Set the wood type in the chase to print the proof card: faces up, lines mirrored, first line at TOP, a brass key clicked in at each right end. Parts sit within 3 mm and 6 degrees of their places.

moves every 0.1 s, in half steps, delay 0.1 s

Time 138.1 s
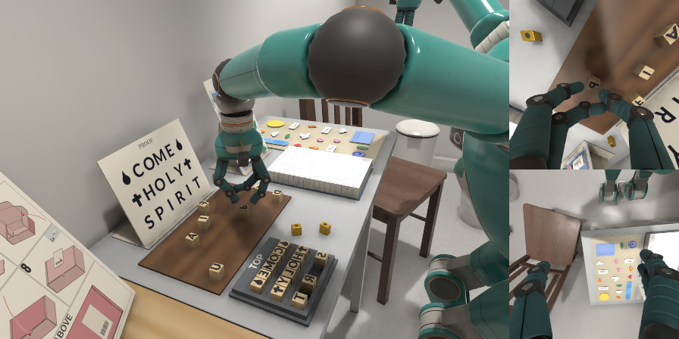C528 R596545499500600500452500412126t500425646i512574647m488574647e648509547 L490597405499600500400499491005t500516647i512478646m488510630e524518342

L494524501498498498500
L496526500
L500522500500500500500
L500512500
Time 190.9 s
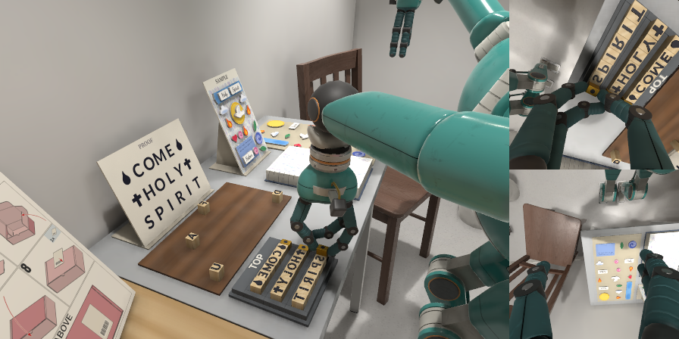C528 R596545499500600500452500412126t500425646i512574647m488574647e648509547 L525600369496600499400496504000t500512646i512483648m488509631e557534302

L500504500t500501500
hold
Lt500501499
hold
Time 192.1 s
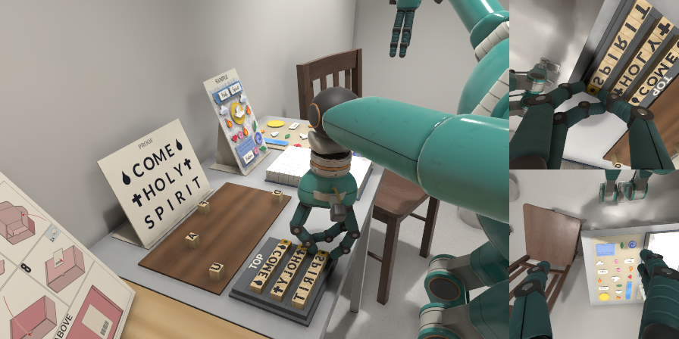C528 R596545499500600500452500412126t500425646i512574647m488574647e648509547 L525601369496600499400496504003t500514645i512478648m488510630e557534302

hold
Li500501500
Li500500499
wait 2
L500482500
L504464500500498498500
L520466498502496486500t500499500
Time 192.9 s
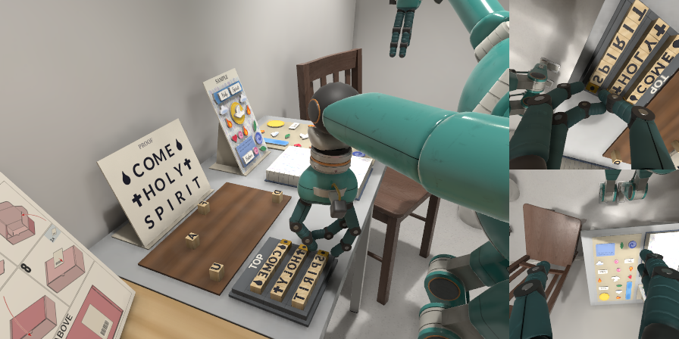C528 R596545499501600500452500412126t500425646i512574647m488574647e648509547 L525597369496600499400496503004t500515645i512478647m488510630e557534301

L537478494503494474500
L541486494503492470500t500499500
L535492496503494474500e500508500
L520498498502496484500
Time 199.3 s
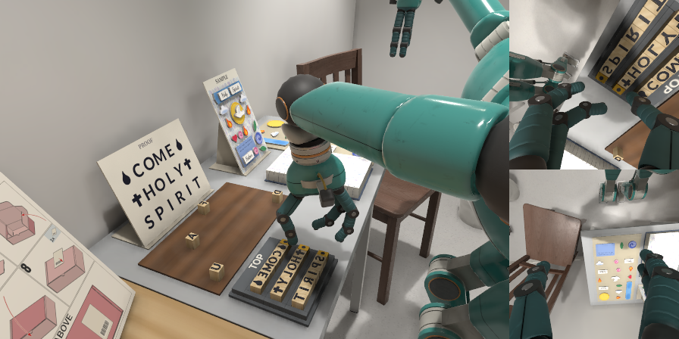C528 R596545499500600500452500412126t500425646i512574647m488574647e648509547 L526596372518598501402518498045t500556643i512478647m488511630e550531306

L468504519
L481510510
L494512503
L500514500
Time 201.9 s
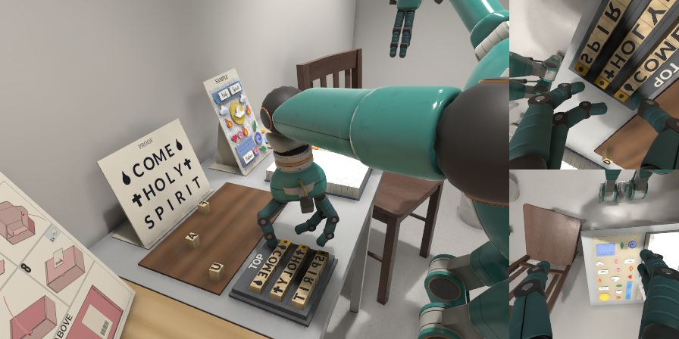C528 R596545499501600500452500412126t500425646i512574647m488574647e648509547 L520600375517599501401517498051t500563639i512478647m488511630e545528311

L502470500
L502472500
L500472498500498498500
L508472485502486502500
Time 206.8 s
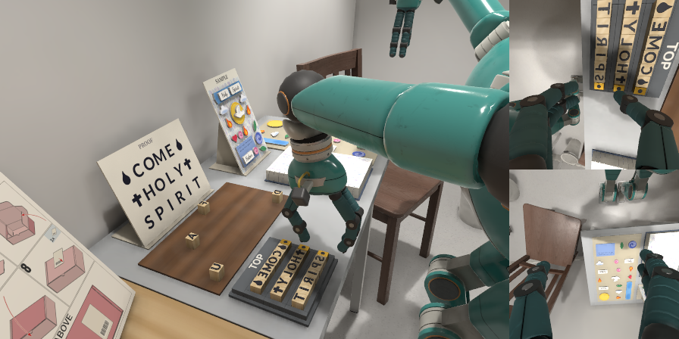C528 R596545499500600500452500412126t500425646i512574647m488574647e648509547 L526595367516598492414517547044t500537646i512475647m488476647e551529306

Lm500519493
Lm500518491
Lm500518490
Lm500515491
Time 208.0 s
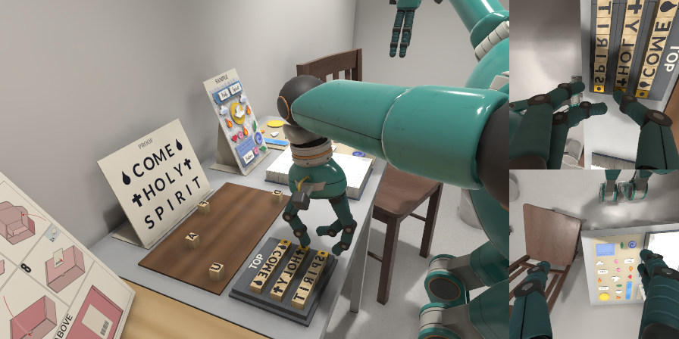C528 R596545499500600500452500412126t500425646i512574647m488574647e648509547 L526597366516598491414518547025t500537646i512479646m488511630e551529306

L500510500t500501500
L502514498t500503500
L502516498t500505500
Lt500508500
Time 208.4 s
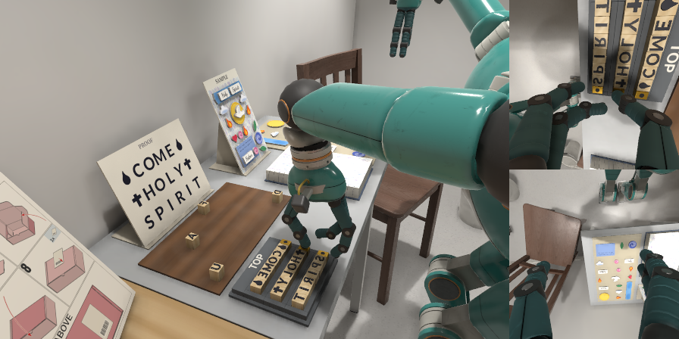C528 R596545499500600500452500412126t500425646i512574647m488574647e648509547 L526598367514599492413516547023t500535645i512479646m488511630e551529306

Lt500509501
Lt500511502
Lt500511503
Lt500511504
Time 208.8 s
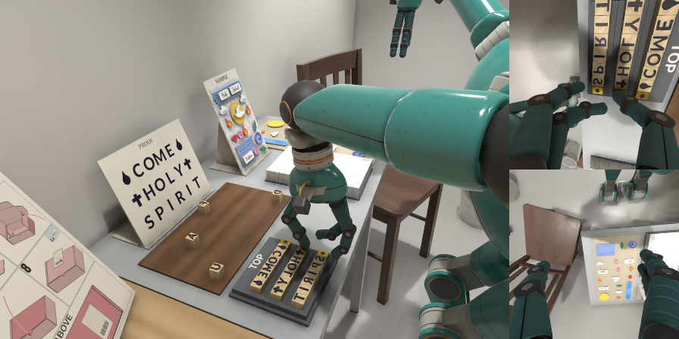C528 R596545499500600500452500412126t500425646i512574647m488574647e648509547 L526598367514599492413516547024t500536644i512479646m488511630e551529306

L500518500t500510504
L500522500t500511504
L500524498t500512503
Lt500514501
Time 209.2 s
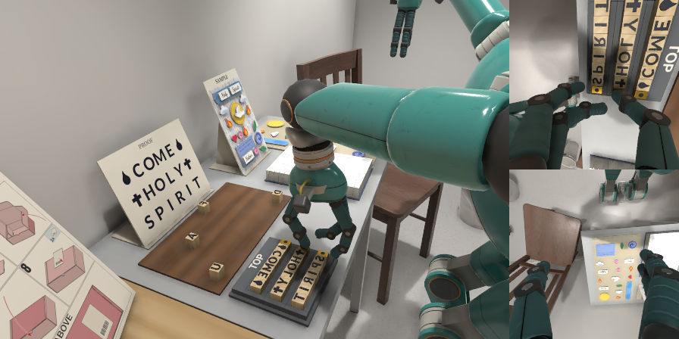C528 R596545499500600500452500412126t500425646i512574647m488574647e648509547 L526598367512599493413514547022t500534647i512479646m488511630e552529306

Lt500516499
Lt500517498
L502522498t500518498
L500510498t500519499
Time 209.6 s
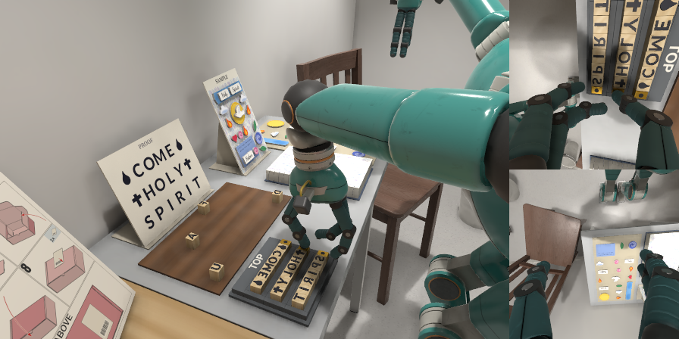C528 R596545499500600500452500412126t500425646i512574647m488574647e648509547 L526599367513599493413515547023t500535644i512479646m488511630e552529306

L500500498t500518501
L498488500t500515503
L496482502t500503505
L485484508t500490502
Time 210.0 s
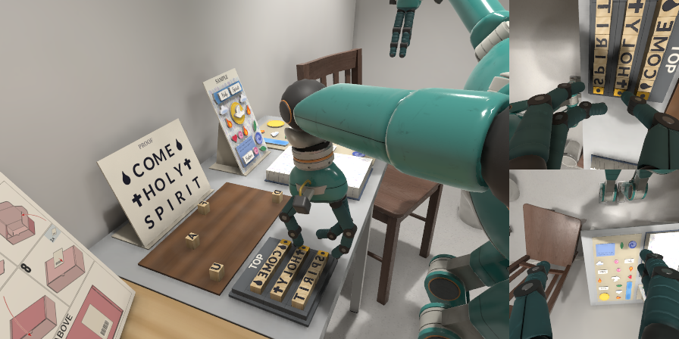C528 R596545499501600500452500412126t500425646i512574647m488574647e648509547 L526597366515599492414517547040t500552645i512479646m488511630e551529306

L474492517t500487500
L468500519t500490499
L468504517t500494499
L481502510
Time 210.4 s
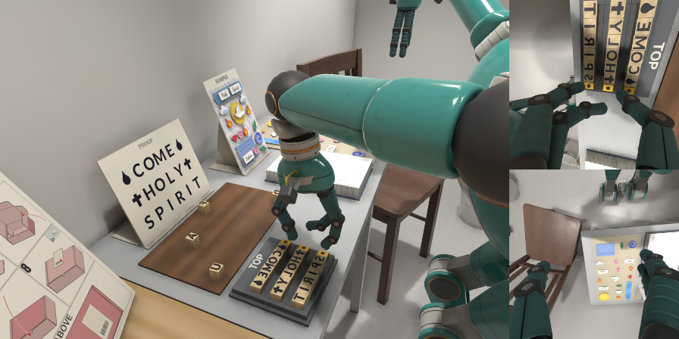C528 R596545499500600500452500412126t500425646i512574647m488574647e648509547 L520596370516598491414518547027t500539646i512479646m488511630e545527311

hold
L500500500
hold
L500502500
L498508500
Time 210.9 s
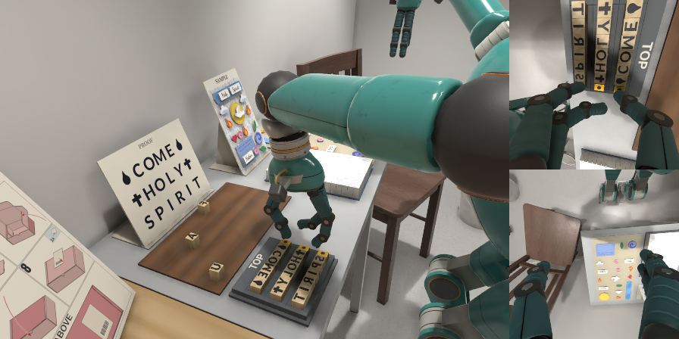C528 R596545499500600500452500412126t500425646i512574647m488574647e648509547 L518596371516598491414518547025t500537646i512479646m488511630e545527311

L498514500
L498514500
L500512500
L500514498
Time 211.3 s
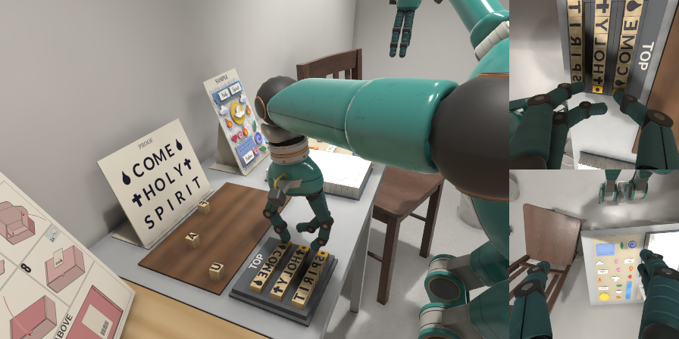C528 R596545499500600500452500412126t500425646i512574647m488574647e648509547 L518598371515598491414517547024t500536645i512479646m488511630e544527312

L502516498t500502500
Lt500503501
Lt500505502
Lt500507502
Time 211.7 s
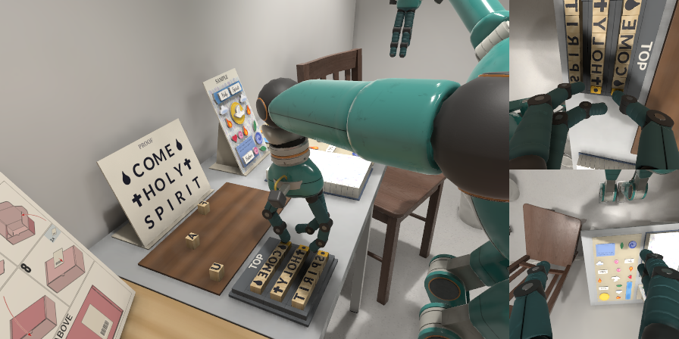C528 R596545499500600500452500412126t500425646i512574647m488574647e648509547 L518598371514599492413516547023t500535644i512479646m488511630e545527311

Lt500508503
Lt500509503
L502518498t500509503
L502522498t500510502
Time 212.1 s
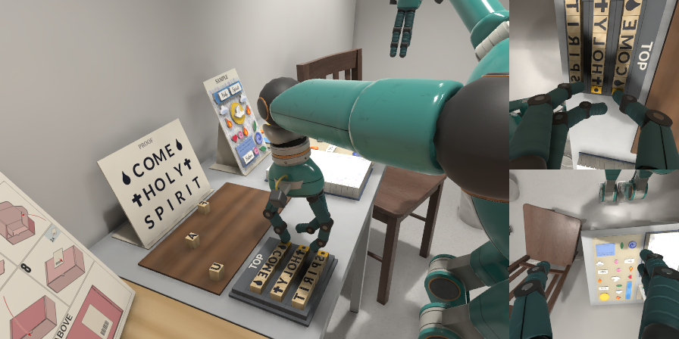C528 R596545499500600500452500412126t500425646i512574647m488574647e648509547 L518598371513599492413515547024t500536646i512479646m488511630e545527311

L502524498t500511501
Lt500512500
Lt500513499
Lt500514499
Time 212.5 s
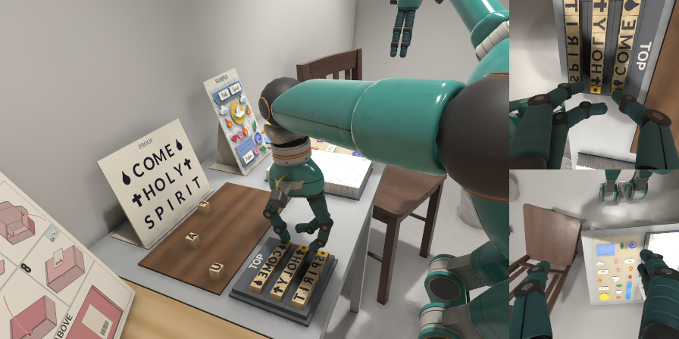C528 R596545499500600500452500412126t500425646i512574647m488574647e648509547 L518598371512599493413514547023t500535645i512479646m488511630e545527311

L502518496t500514500
L502510498t500514501
L500500498t500513503
L498490500t500509504
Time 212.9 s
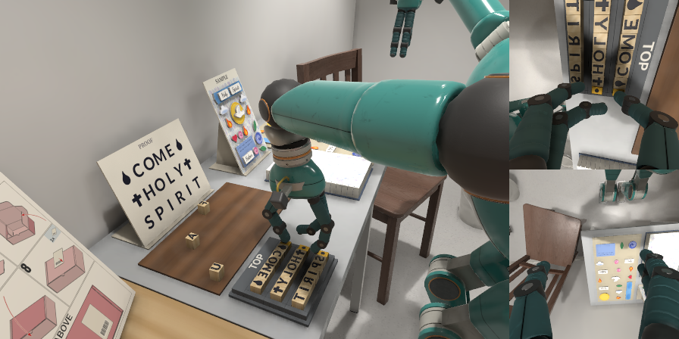C528 R596545499500600500452500412126t500425646i512574647m488574647e648509547 L518598370514599492413516547027t500539643i512479646m488511630e545527311

L498482502t500503505
L502476502t500494502
L500472500500502500500t500492499
L488472503502516500500t500493498
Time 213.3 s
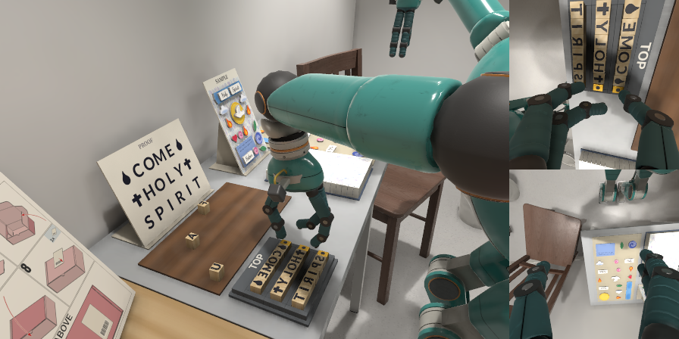C528 R596545499500600500452500412126t500425646i512574647m488574647e648509547 L518594371515598491414517547031t500543648i512479646m488511630e545527311

L473474507502536502500t500496498
L456472513504560504500
L444468518505576507500
L440466518507582507500
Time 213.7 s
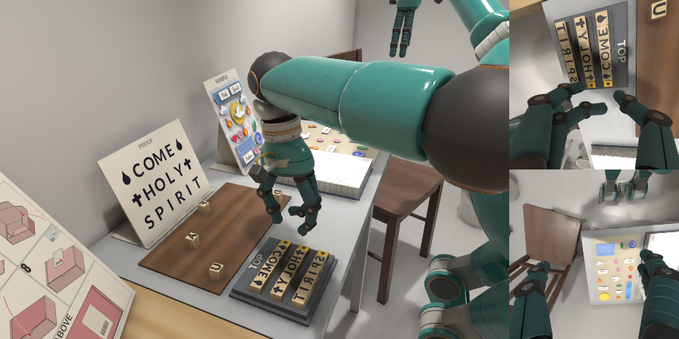C528 R596545499500600500452500412126t500425646i512574647m488574647e648509547 L510588373509599490434514574025t500537646i512479646m488511630e541526315

L438470515510582505500e483488522
L438474515510584503500
L438476517510584505500
L438482515510584503500
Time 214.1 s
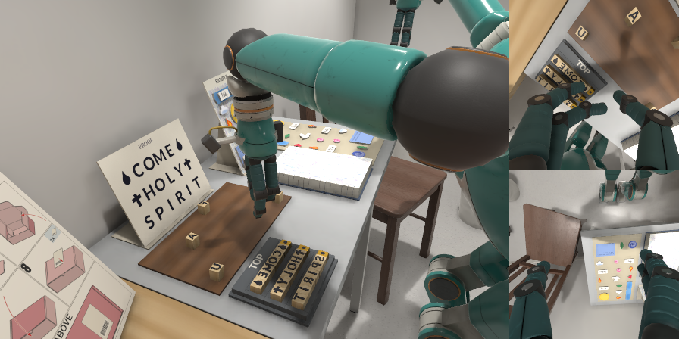C528 R596545499500600500452500412126t500425646i512574647m488574647e648509547 L496581376501600493491507599025t500537646i512479646m488511630e537524319

L440484516510580501500
L454490513508564499500
L469496507504542500500
L486498502502522500500
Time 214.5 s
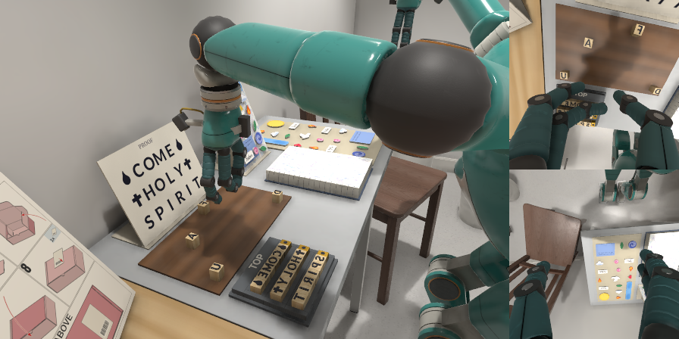C528 R596545499500600500452500412126t500425646i512574647m488574647e648509547 L485578379499600500542501591025t500537646i512479646m488511630e534523324

L496500502
hold
hold
Lt500495500i500490500m500478512
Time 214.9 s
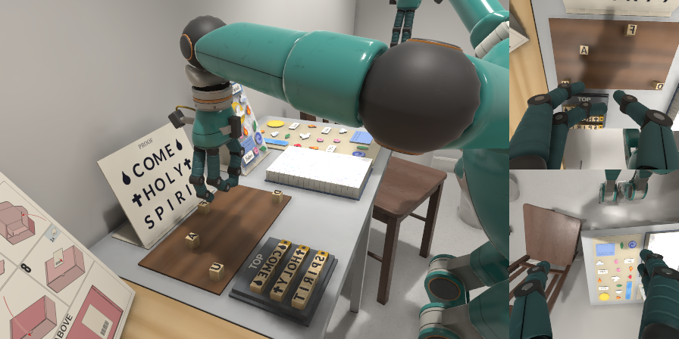C528 R596545499500600500452500412126t500425646i512574647m488574647e648509547 L484578380499600500548500588025t500537646i512479646m488511630e533523324

Lt500503500i500484500m500456515
Lt500512500i500478501m500451515
Lt500522500i500476501m500454508
Lt500526500i500472500m500466504
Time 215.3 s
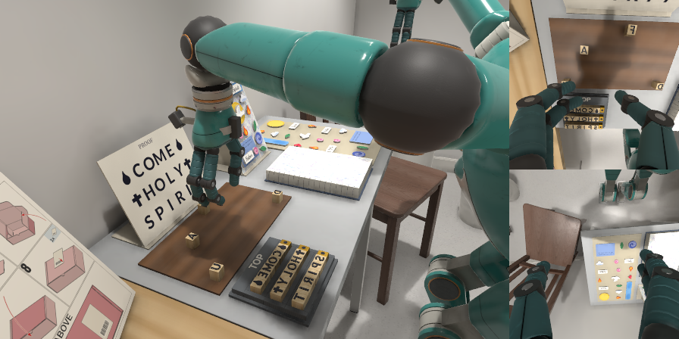C528 R596545499500600500452500412126t500425646i512574647m488574647e648509547 L484578380499600500548500588069t500547646i512458648m488463647e533523324

Lt500527499i500472499m500464499
Lt500518500i500477499m500478499
Li500486499
Lt500503500m500493499
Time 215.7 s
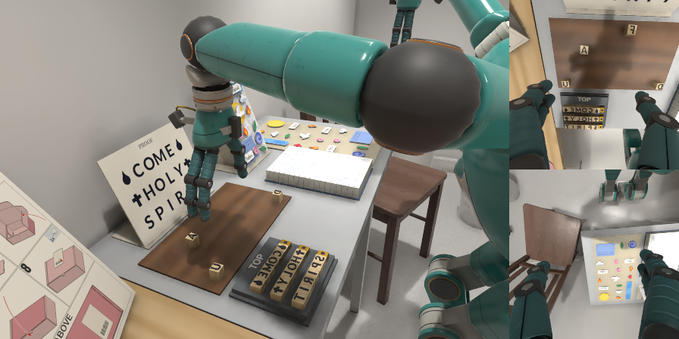C528 R596545499500600500452500412126t500425646i512574647m488574647e648509547 L484578380499600500548500588126t500573646i512427647m488431648e533523324

Lt500503499
Lt500503499
Lt500502500
hold
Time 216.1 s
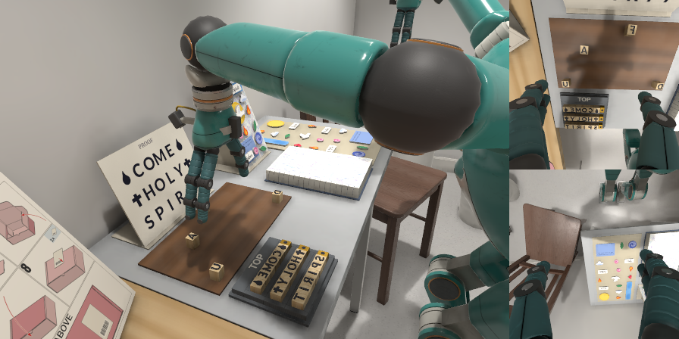C528 R596545499500600500452500412126t500425646i512574647m488574647e648509547 L484578380499600500548500588126t500576645i512426647m488426647e533523324

Lt500499500
hold
hold
hold
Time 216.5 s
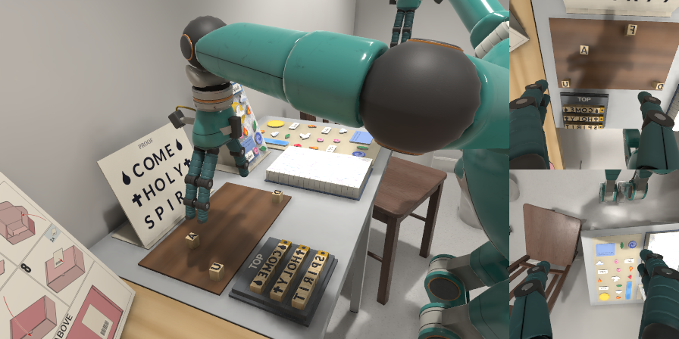C528 R596545499500600500452500412126t500425646i512574647m488574647e648509547 L484578380499600500548500588126t500575646i512426647m488426647e533523324

hold
hold
hold
hold
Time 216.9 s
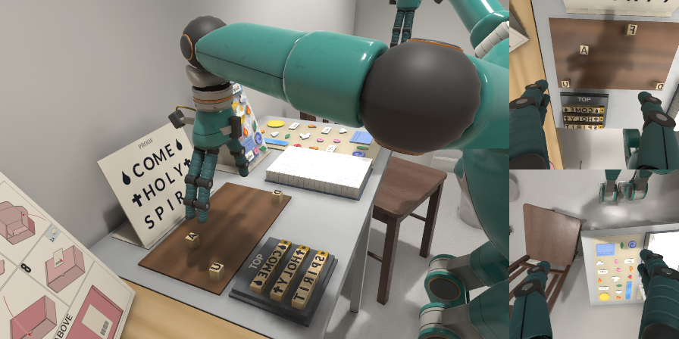C528 R596545499500600500452500412126t500425646i512574647m488574647e648509547 L484578380499600500548500588126t500575645i512426647m488426647e533523324

done
